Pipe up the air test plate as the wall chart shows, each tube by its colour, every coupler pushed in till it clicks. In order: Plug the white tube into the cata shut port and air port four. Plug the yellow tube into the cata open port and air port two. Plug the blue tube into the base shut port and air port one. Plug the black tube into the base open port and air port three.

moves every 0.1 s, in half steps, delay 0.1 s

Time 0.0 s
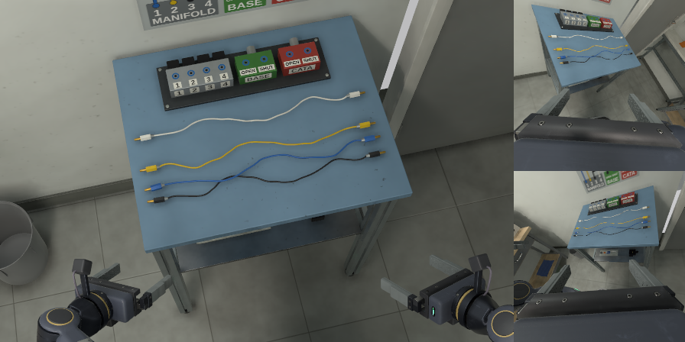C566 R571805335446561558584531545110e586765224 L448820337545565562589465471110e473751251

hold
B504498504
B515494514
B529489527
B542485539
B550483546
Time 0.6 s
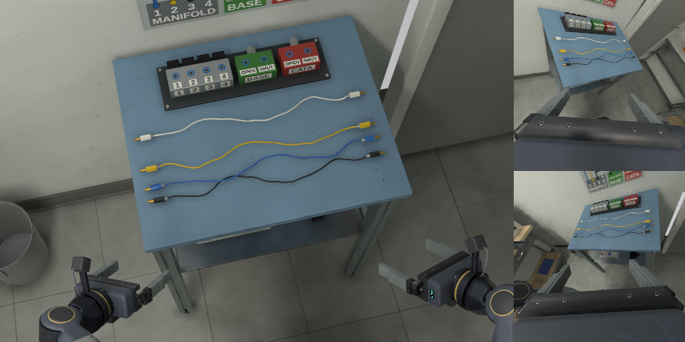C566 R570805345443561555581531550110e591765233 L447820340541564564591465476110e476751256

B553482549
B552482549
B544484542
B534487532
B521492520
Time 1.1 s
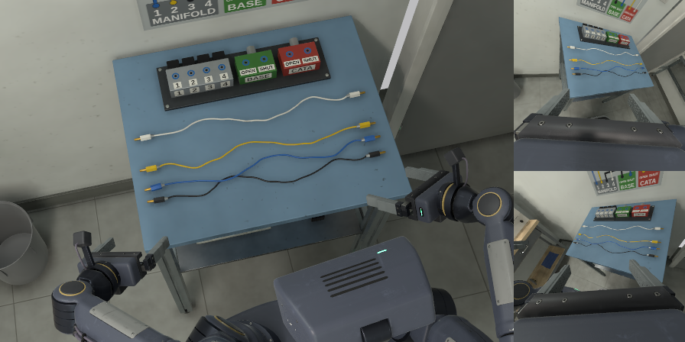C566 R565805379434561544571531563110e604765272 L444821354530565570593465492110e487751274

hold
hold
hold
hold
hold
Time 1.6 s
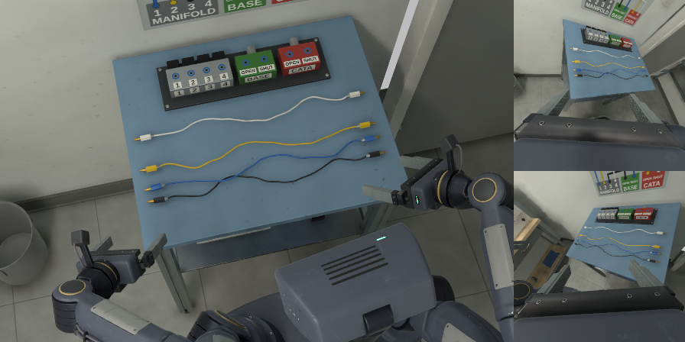C566 R563805382434561543570531564110e605765280 L443820354528565571594465494110e489751278

hold
hold
R504502508498496496460 L494504502496504500460
R509508521497492490460 L488512507492510502460
R514516539495488480460 L475524515486518503460
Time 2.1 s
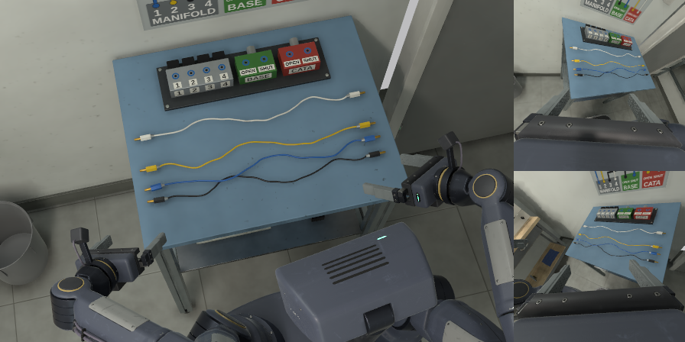C566 R564805384434563541569530565110e606764281 L443821355530566569594465493109e488751279

R521522555494482470500 L463534520480524507460
R528534576492474460460 L452548530471534511460
R533544592490470453460 L446560539465540514463
R533552602491468451463 L443566549463542518500
R531556604491468451500 L445566555465544520500
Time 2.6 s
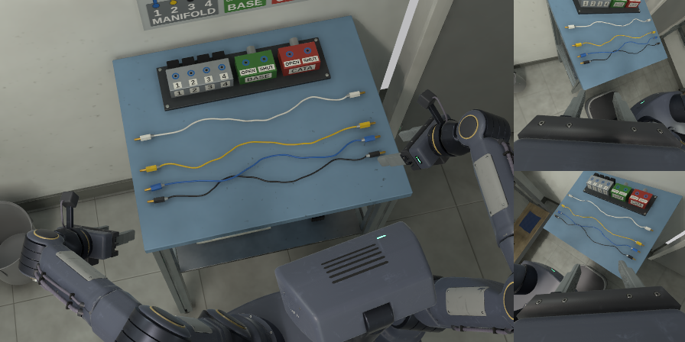C566 R571814403452585523561513578070e608753308 L431834363539583540591470473044e464749292

R526560606491466449500 L451568563465544524500
R520564605493466450500 L454568572466544528500
R515568603493468452500 L462562578468544532500
R511570601493468452500 L469556585470544534500
R503572594494470454500 L479550591474542537500
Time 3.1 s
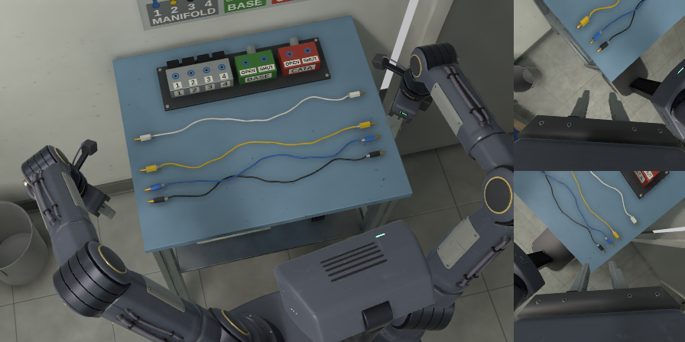C566 R576832432491599505535499593036e607755352 L418852382524597496580478445036e438760318

R497572590496470454500 L489546596476544541500
R491572586496468454500 L499540602478544543500
R488572581496470454500 L508536609482544543500
R482570575498470454500 L520532609486544543500
R474568569498470456500 L532528610488544543500
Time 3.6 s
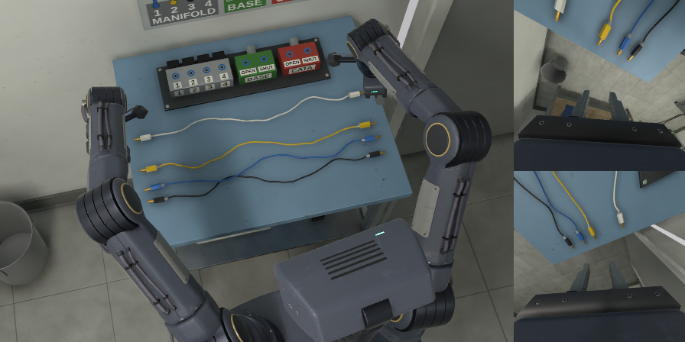C566 R574852456532595502506496600036e590770384 L417864411481595474558490419036e439775351

R471564561500474460500 L542522606490540544500
R471558551502476462500 L549518599494538540500
R472550541502478468500 L550516585496534534500e571556564
R476538529501482476500 L541512566499526528500
R485522517501488484500 L528506544499518520500
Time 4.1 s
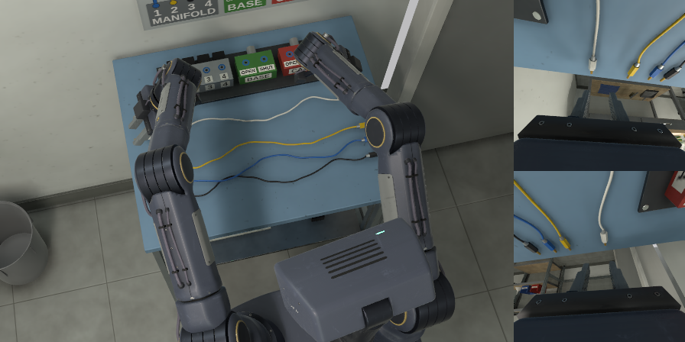C566 R567868471561579512482499598036e568790399 L429871437442579481529498404036e459790375

R491512510501494490500 L519500525499512512500
R496504504 L508500508
R498500500502498498500 L504500500
hold
hold
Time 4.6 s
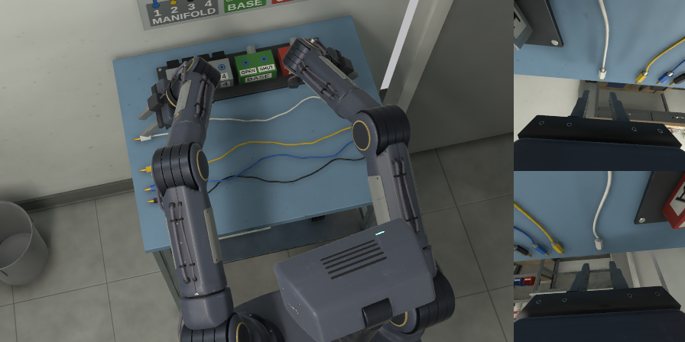C566 R565871473565574515478500597036e562796401 L433871442435574485522500403036e466795379

L500498498
hold
hold
R502498496
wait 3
R500512498500498500500 L500512496
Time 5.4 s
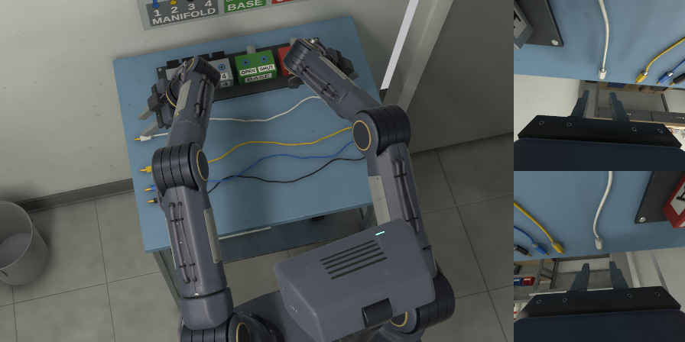C566 R565871473565574515477500597036e562796401 L432871442435575485522500403036e466795379

R500528498500496500500 L500528496
R500546500500496500500 L498546494
R500554502500494500500 L500554494500502500500
R500546500 L500546494
R502530498500498500464 L500530496500500500464
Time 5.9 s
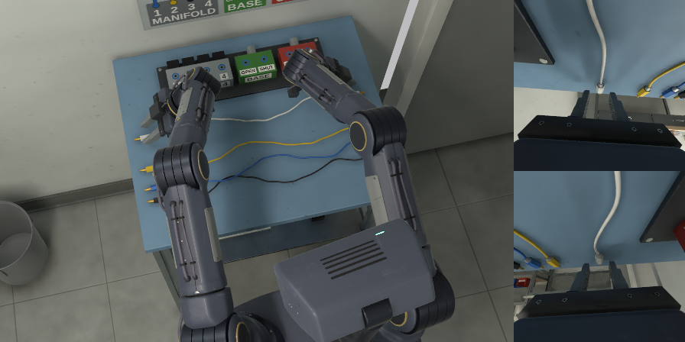C566 R565882473565574517474500596036e561800402 L432882442435575485522500402036e466799381

R502516498 L500516498
R500508498 L500508498
hold
hold
R502504496
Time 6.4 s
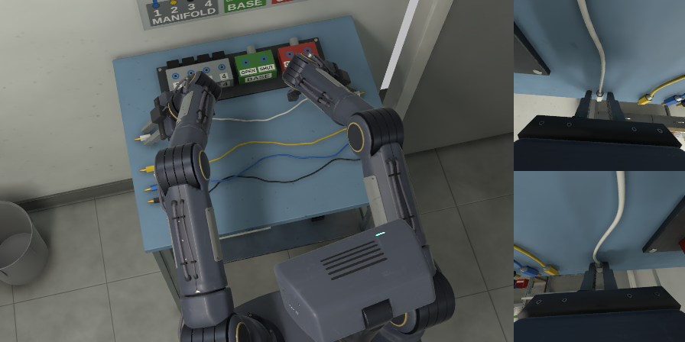C566 R565884473565574518473500596012e560802403 L432885442435574485522500402020e466801382

hold
hold
R502496498498504506500 L500496498502496496500
R502488498497510512500 L502486498505492490500
R500470498497518520500 L504468500507484480500
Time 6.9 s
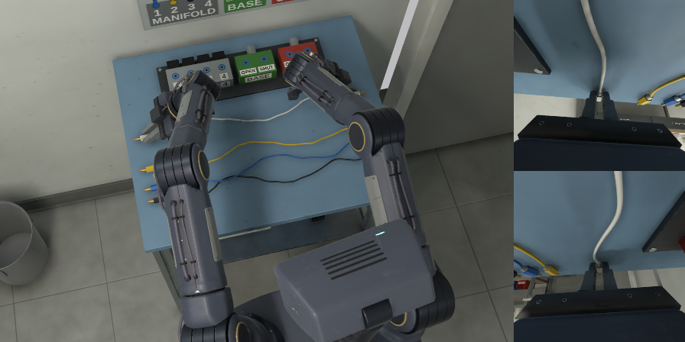C566 R565884473563576516475500597012e561802403 L433884442437576485524500403012e466801382

R496456498496524530500 L506454502509476472500
R496452500496530536500 L508452504514472467500
R496454502498532540500 L510454507518470463500
R494462504502532542500 L514462509520468463500
R492468506504530542500 L517468511522470465500
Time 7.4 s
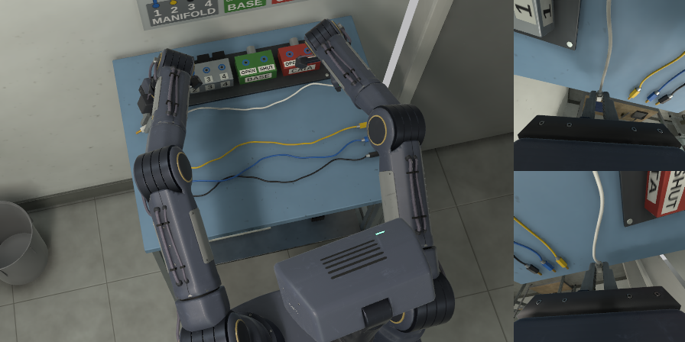C566 R564873474539592501500499600012e570799404 L434873443465592483546502411012e458797378

R490474507506530542500 L517474515524470465500
R490476507506532542500e556496499 L517476515526470465500
R488476507508530542500 L519478517528472465500e453488471
R487476509512530543500 L523476519530472468500e454484466
R483480511514530543500 L525478521532472470500
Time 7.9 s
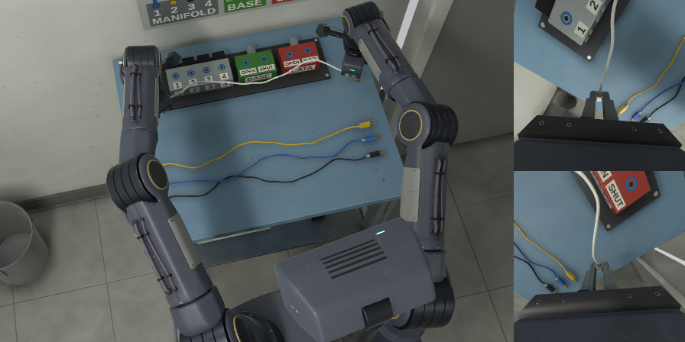C566 R561867477501600501530498596012e585795403 L440867448499600501570501428012e447792371

R481480513518530543500 L531478526534472470500
R481480513520528539500 L533480528535472474500
R479480513522528539500 L535482528537472476500
R477482515524528539500 L540482532539474476500
R473482517526526539500 L550480539539476476500
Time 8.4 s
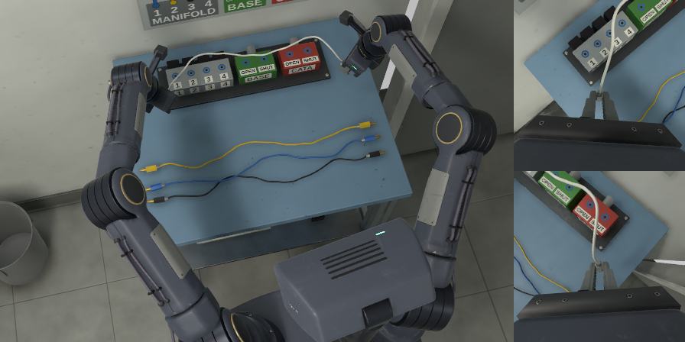C566 R556862481467591523555499583012e600788397 L448862456519592535586501450012e438785361

R467482518526524535500 L562480545539478480500
R461484522524522531500 L571482550537478482500
R458488528521518525500 L579486556531482486500
R456492534517512519500 L581492562524488491500e558502543
R456500540511508511500 L577500568516492497500e571510556
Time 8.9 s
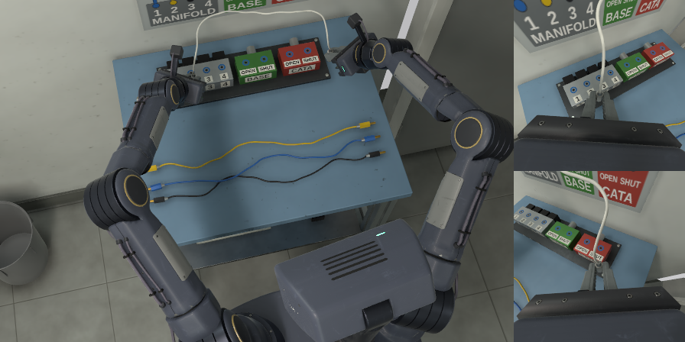C566 R546858488451572549571500571012e607786393 L466858470523572565594499467012e440782360

R458504544508506506500 L566504570510496499500e573522558
R464508544 L547506565506498498500
R470510540504500502500 L527508554
R478506531 L512508539
R487504519 L505506522
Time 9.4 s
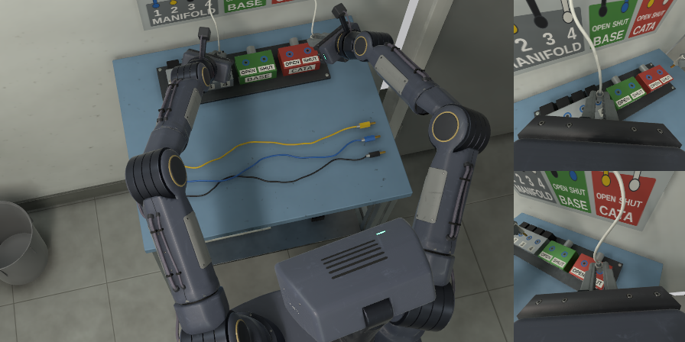C566 R536860500449567554573500568012e600794400 L479860487522567571595499470012e456788373

R494500508 L501500510
hold
hold
hold
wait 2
R498496498 L498496496
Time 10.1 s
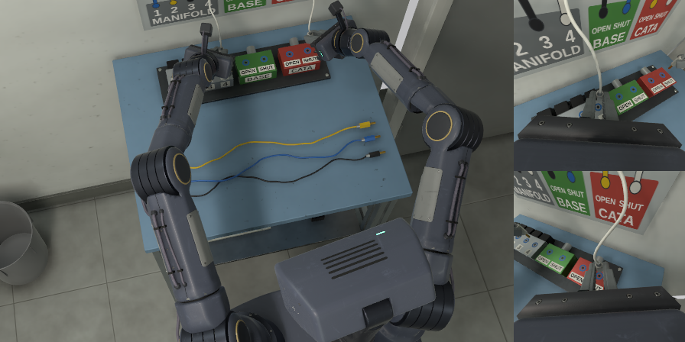C566 R535861502449566555573500568012e597797402 L480860490522567571595500470012e458791375

hold
hold
hold
R500506494 L500508492
R498516492 L501518488
R498522492498500498500 L499524490
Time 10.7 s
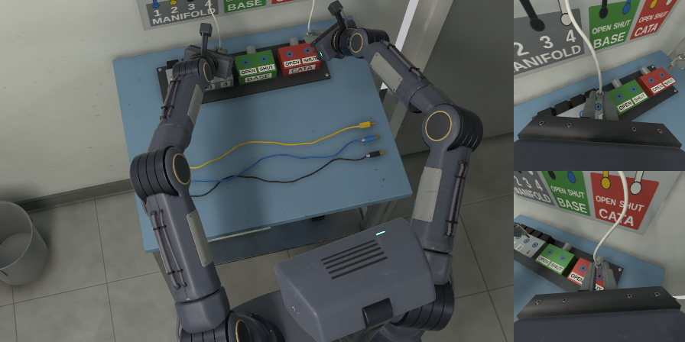C566 R535861501449566555573500568012e597797402 L480861489522567571595500470012e457791375

R498524494 L500524492
R500522496 L500524494
R500520496 L500520496
R500514496 L500516498
R500510498 L500510498
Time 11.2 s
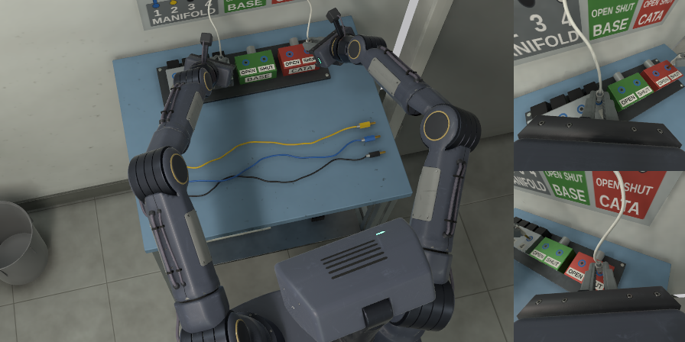C566 R534868501449567554573500568012e597799403 L480867488522567571595500470012e456793376

hold
L500500496
hold
hold
R500508498 L500510496
R500518498 L500518496
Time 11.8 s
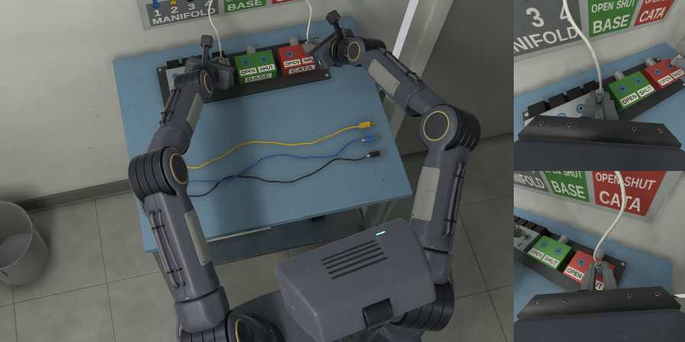C566 R534869501449567554573500568012e597800403 L480869488522567571595500470012e456794376

R500524498 L500524496
R500524498 L500526496
R500524498 L500524498
L500522498496500502500
R500512498 L500514496
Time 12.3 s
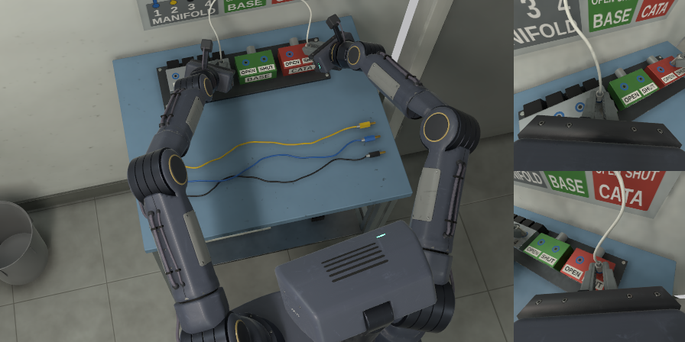C566 R535872500449566555573500568012e597803404 L480872488522566572595500470012e455796377

R500510498 L500510496
R500500498 L500502496
R500492498e500500500 L500494496
L500492496
hold
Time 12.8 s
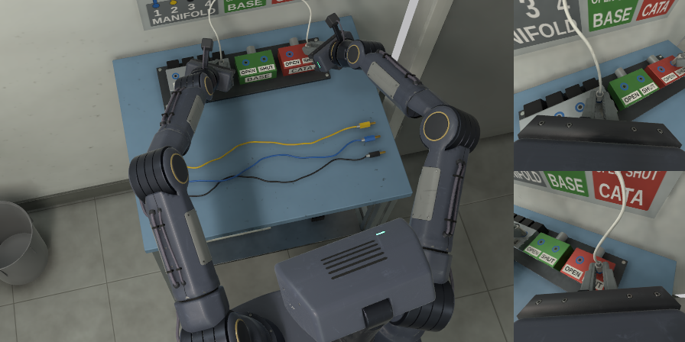C566 R534872501449568554573500569012e597802404 L480872488522567571595500470012e456796377

hold
R500492496502502500514 L500492496502500500514
R500492498502502500509 L500492496502500500509
hold
hold
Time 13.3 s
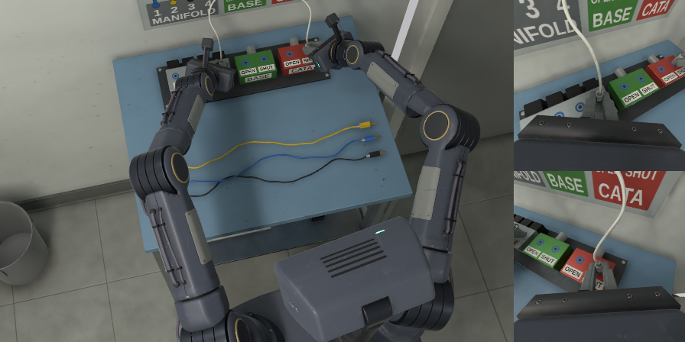C566 R534872501450568554573500568014e597802404 L480872488522567571596500470012e456795377

hold
hold
hold
hold
L498500498
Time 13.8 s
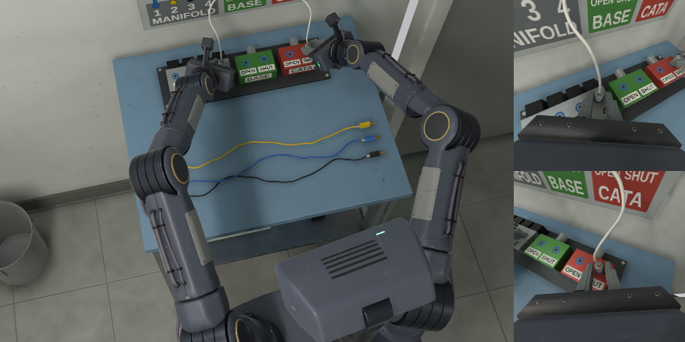C566 R535871501450567554573500568021e597802404 L480871487522567571595500470021e456795377

R500500496
R502496494500498500500 L498498494498500500500
R507488490498498498500 L499490488498502502500
R511476485498496494500 L495476480496504504500
R517462475497494490500 L490462469492504508500
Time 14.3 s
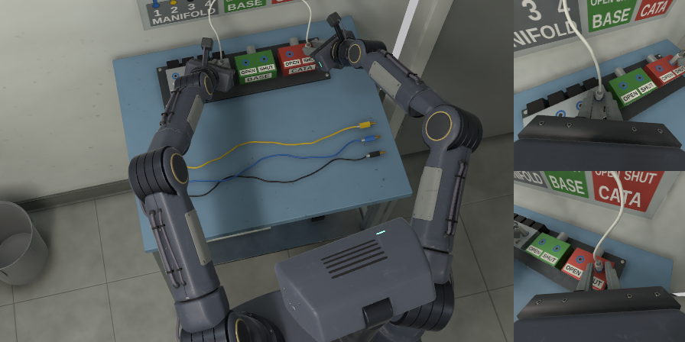C566 R536870500450568553573500569021e598801403 L479870486522568570595501469021e456794376

R526458467495490482513 L480458457487508513515
R530462462493486474500 L473462448481512517500
R532472460490482467500 L461474442475514523500e497468478
R534484458488480461500 L453484437468518528500
R538490454488478455500 L447490435466520530500
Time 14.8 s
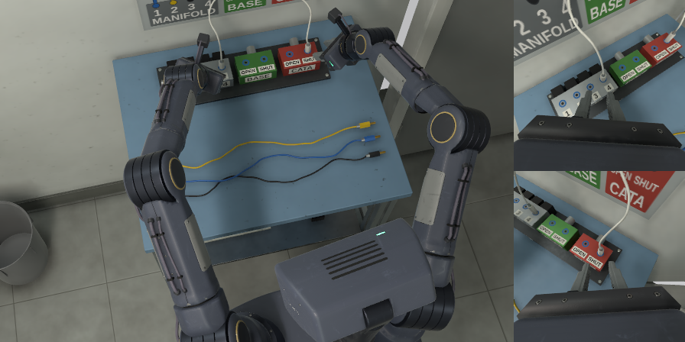C566 R543861491461581543562489578034e597789398 L472861474516581556591510459034e456783369

R538492454486476455500 L447492433466520530500
R539494452486476455500 L448494431464520532500
R537500452486476453500 L450500431464522532500
R535506452486476453500e470490496 L452508431464522532500
R535512452486476455500 L454514431466520532500
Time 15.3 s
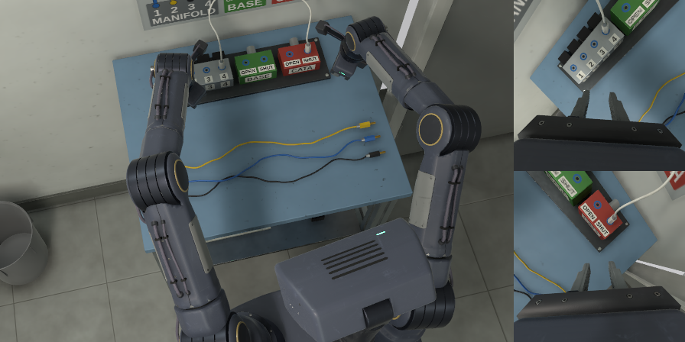C566 R553860478490596527537478591034e590781394 L458860456498597526577518438036e458778366

R535516450486476455500 L456518432466520532500
R533516450486476455500 L457518434466520532500
R535516450486476453500 L456518432464520532500
R535516452486476453500 L458516432464520532500
R533516452486476455500 L459516434464522532500
